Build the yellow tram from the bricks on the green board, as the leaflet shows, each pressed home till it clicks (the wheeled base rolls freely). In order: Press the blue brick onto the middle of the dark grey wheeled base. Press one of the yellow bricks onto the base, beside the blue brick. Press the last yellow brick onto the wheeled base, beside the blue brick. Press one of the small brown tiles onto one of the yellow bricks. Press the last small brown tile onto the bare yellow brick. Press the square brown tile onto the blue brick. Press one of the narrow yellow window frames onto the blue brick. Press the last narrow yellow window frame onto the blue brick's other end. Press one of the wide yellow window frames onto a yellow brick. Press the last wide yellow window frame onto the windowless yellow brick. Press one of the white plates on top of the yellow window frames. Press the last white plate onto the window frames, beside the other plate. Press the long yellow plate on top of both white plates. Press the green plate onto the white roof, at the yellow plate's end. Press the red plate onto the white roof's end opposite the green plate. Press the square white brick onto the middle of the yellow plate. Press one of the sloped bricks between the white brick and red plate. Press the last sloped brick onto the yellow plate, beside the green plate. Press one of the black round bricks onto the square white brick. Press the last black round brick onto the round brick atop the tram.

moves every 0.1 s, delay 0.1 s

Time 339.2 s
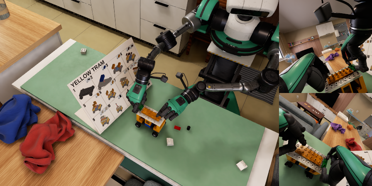C552 R499724408509600499446504416016t517525607i517567608m506545562r490543555l478542550e534701505 L519718393436573478547560565000t521456580i517452624m506456574r490460566l478461559e647699430

R501502500
R500503501
R500500500
R500498500
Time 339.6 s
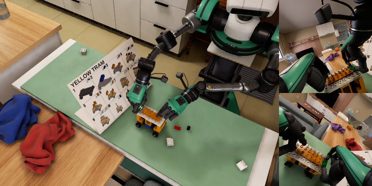C552 R499725408509600499446504416016t517525607i517567608m506545562r490543555l478542550e534702505 L519718393436573478547560565000t521456580i517452624m506456574r490460566l478461559e647699430

hold
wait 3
R500499501
hold
R503499498
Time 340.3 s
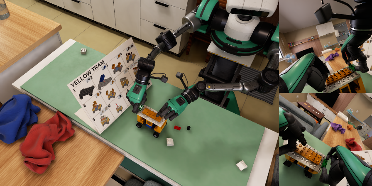C552 R499725408509600499446504416016t516525607i517567608m506545562r490543555l478542550e534702505 L519718393436573478547560565000t521456580i517452624m506456574r490460566l478461559e647699430

R506499495
R505499496
hold
R501501500
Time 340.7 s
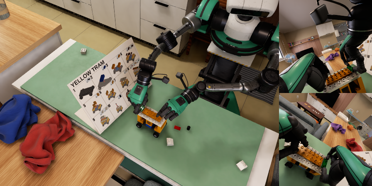C552 R501724406509600499446504416016t516525607i517567608m506545562r490543555l478542550e535701504 L519718393436573478547560565000t521456580i517452624m506456574r490460566l478461559e647699430

R501502500
R500502499
R499502499t501509496i502490495
R499502498
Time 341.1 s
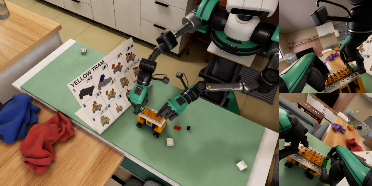C552 R500725406509600499446504416016t516525607i517567608m506545562r490543555l478542550e535701504 L519718393436573478547560565000t521456580i517452624m506456574r490460566l478461559e647699430

hold
R500500500
R500500501
hold
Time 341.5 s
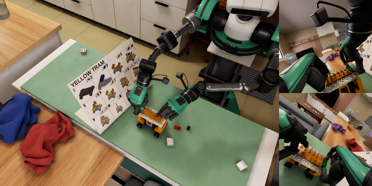C552 R501725406509600499446504416016t517525607i518567608m506545562r490543555l478542550e535701503 L519718393436573478547560565000t521456580i517452624m506456574r490460566l478461559e647699430

hold
hold
hold
hold
R500499500
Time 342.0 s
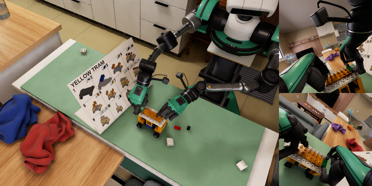C552 R500725406509600499446504416016t517525607i518567608m506545562r490543555l478542550e535701504 L519718393436573478547560565000t521456580i517452624m506456574r490460566l478461559e647699430

R501499499
R502499498
hold
hold
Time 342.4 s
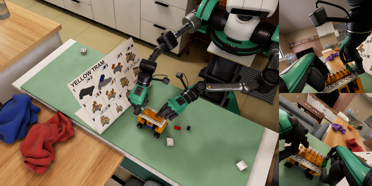C552 R501725405509600499446504416016t517525607i518567608m506545562r490543555l478542550e536701503 L519718393436573478547560565000t521456580i517452624m506456574r490460566l478461559e647699430

R500501500
R500502500
R500503501
hold
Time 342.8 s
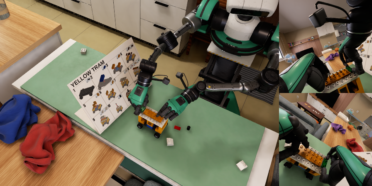C552 R501725406509600499446504416016t517525607i518567608m506545562r490543555l478542550e535702503 L519718393436573478547561565000t521456580i517452624m506456574r490460566l478461559e647699430

R501502502500499500500
hold
R500501501500500500500
R500501500
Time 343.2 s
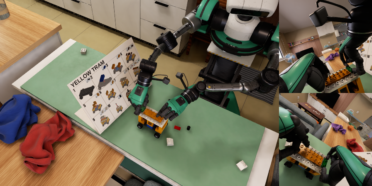C552 R501725406509600498446504416016t517525607i518567607m506545562r490543555l478542550e535702504 L519718393436573478547560565000t521456580i517452624m506456574r490460566l478461559e647699430

hold
hold
hold
R500499500 L504499497
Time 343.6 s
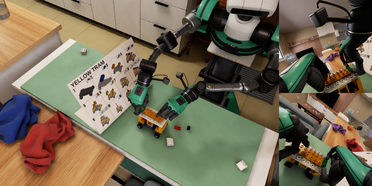C552 R501725406509600498446504416016t517525607i518567607m506545562r490543555l478542550e535702504 L519718393436573478547560565000t521456580i517452624m506456574r490460566l478461559e647699430

R500497501 L508499494
R501495500500500502500 L509500493
R501493500501500503500 L507500495
R500494500503500506500 L504499497
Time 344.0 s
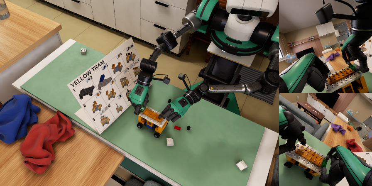C552 R501724406507600499446503416016t517525607i518567607m506545562r490543555l478542550e535701504 L522718390436573478547560565000t521456580i517452624m506456574r490460566l478461559e650700428

R501496499505499508500
R502499499506499509500
R501498500505500508500t501510496i501490497
R501496500504500506500
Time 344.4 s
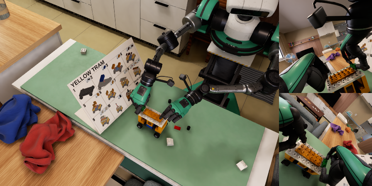C552 R501723406495600507446503416016t517525607i518567608m506545562r490543555l478542550e536700502 L523718390436573478547560565000t521456580i517452624m506456574r490460566l478461559e650700428

R500495499502500504500
hold
hold
hold
R500500500500499500500
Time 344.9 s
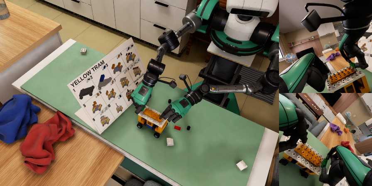C552 R501722405491599508446503416016t518525607i517567608m506545562r490543555l478542550e537698501 L523718390436573478547560565000t521456580i517452624m506456574r490460566l478461559e650700428

R499500500500499499500
R499501500500499499500
R499503500
R500504500
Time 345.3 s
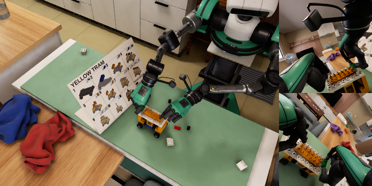C552 R500723405492599508448503415016t518525607i517567608m506545562r490543555l478542550e537698501 L523718390436573478547560565000t521456580i517452624m506456574r490460566l478461559e650700428

R500503500
R500502500
R500502501
R500502501
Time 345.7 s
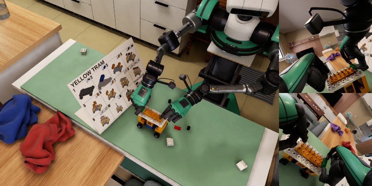C552 R500724405492599508448503415016t518525607i517567608m506545562r490543555l478542550e537699501 L523718390436573478547560565000t521456580i517452624m506456574r490460566l478461559e650700428

R500502500
R500502500
R501502500
R500503501
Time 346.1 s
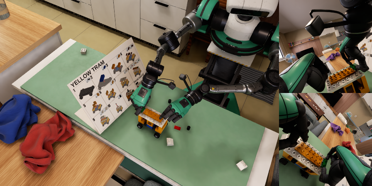C552 R500725405492599508448503415016t518525607i517567608m506545562r490543555l478542550e537699501 L523718390436573478547560565000t521456580i517452624m506456574r490460566l478461559e650700428

R500499500
hold
hold
hold
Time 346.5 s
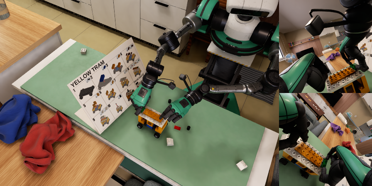C552 R500724405492599508448503415016t518525607i517567608m506545562r490543555l478542550e537699501 L523718390436573478547560565000t521456580i517452624m506456574r490460566l478461559e650700428

hold
hold
hold
hold
R500499501
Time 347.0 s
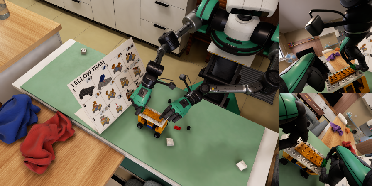C552 R500724405492599508448503415016t518525607i517567608m506545562r490543555l478542550e537699501 L523718390436573478547560565000t521456580i517452624m506456574r490460566l478461559e650700428

R501498501
R503498500500499500500i502490495
R504499499
hold
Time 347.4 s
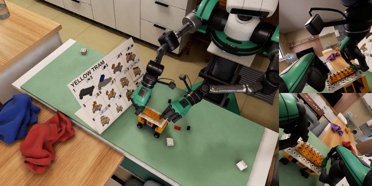C552 R501724405492599508448503415016t518525607i517567608m506545562r490543555l478542550e537699501 L523718390436573478547560565000t521456580i517452624m506456574r490460566l478461559e650700428

hold
R501501500
R501502501
hold
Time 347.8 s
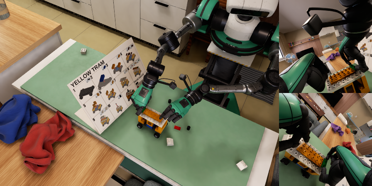C552 R502724405492599508448503414016t518525607i517567608m506545562r490543555l478542550e537700501 L523718390436573478547560565000t521456580i517452624m506456574r490460566l478461559e650700428

R501501502
R501501502
hold
hold
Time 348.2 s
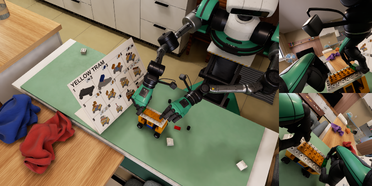C552 R502725406492599508448503415016t518525607i517567608m506545562r490543555l478542550e537701502 L523718390436573478547560565000t521456580i517452624m506456574r490460566l478461559e650700428

R500501499
hold
hold
hold
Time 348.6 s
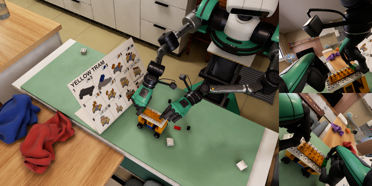C552 R502725405492599508448503414016t518525607i517567608m506545562r490543555l478542550e537700501 L523718390436573478547560565000t521456580i517452624m506456574r490460566l478461559e650700428

R500500501
hold
hold
hold
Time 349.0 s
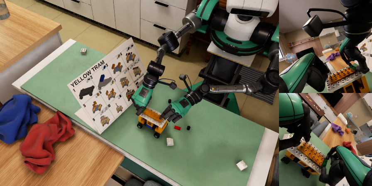C552 R502725405492599508448503414016t518525607i517567608m506545562r490543555l478542550e537700501 L523718390436573478547560565000t521456580i517452624m506456574r490460566l478461559e650700428

L500500501
L499502503
L499504504
L499505502
L500504500
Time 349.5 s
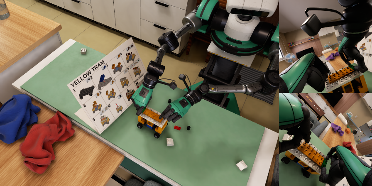C552 R502725405492599508448503414016t518525607i517567608m506545562r490543555l478542550e537700501 L522719391436573478547560565000t521456580i517452624m506456574r490460566l478461559e650701428

L500504500
Rt500509496 L500503500
L500502501
L500502501
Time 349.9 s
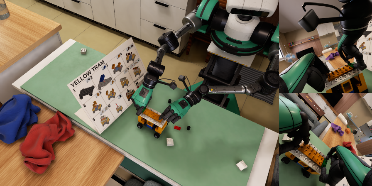C552 R502725405492599508448503414016t518525607i517567608m506545562r490543555l478542550e537700501 L522721391436573478547560565000t521456580i517452624m506456574r490460566l478461559e649702428

L500502500
L500502500
hold
L501501501
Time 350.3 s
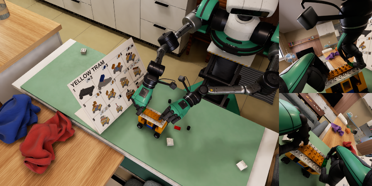C552 R502725405492599508448503414016t518525607i517567608m506545562r490543555l478542550e537700501 L522722391436573478547560565000t521456580i517452624m506456574r490460566l478461559e649702428

L501502500
L500503500
L500503500
L500499500
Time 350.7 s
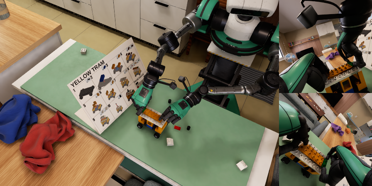C552 R502725405492599508448503414016t518525607i517567608m506545562r490543555l478542550e537700501 L522722391436573478547561565000t521456580i517452625m506456574r490460566l478461559e649703429

hold
hold
Li500501500
hold
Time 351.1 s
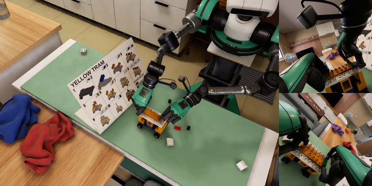C552 R502725405492599508448503414016t518525607i517567608m506545562r490543555l478542550e537700501 L522722391436573478547560565000t521456580i517452625m506456574r490460566l478461559e649702428

hold
L500501500
R500499501t499507498i501492497 L499502499
Rt500502499i501497499
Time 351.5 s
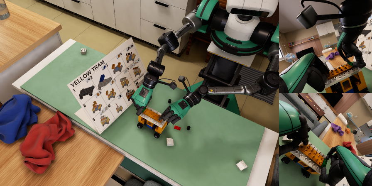C552 R502725406492599508448503414016t518525607i517567608m506545562r490543555l478542550e537700501 L522722391436573478547561565000t521456580i517453624m506456574r490460566l478461559e649703429

Rt500499500i500501500 L500501500
Rt500498500
Rt500497500i500502500
Ri500503500 Li499499500
